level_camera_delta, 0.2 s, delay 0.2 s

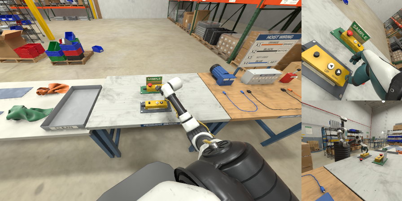R 110 556 588, 1 100 -1, -20 1 98, 47, tips 16 18 124, 23 81 126, 6 80 125, -10 40 65, -21 39 58. Base. Head -30 45. Camera 648, 0 71 70, 100 0 0

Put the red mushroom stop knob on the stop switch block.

R590502531501480500510t499491500i500502500m500503501r500500502l500499501 B500500500 E501500
